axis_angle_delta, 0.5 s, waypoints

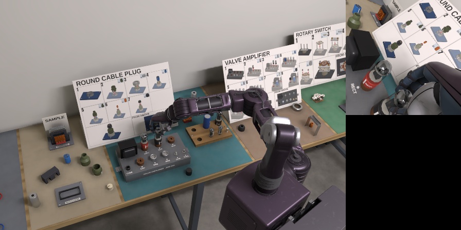R 587 -41 124, 1 2 -100, 96 29 1, 21, tips 14 23 104, 21 56 105, 5 56 105, -9 36 47, -18 35 43. Base. Camera -213 533 1162, 56 -45 -69, -60 -80 4

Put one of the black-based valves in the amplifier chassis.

position: 0.0 0.1 -0.1; rotation: 0.41 -0.48 0.78 0.1; gripper: 4.1; thumb: 0.0 -1.1 0.0; index: 0.0 0.9 0.0; middle: 0.0 1.0 0.0; ring: 0.0 -0.1 0.4; little: 0.0 0.0 0.3
base: 0.0 0.0 0.0
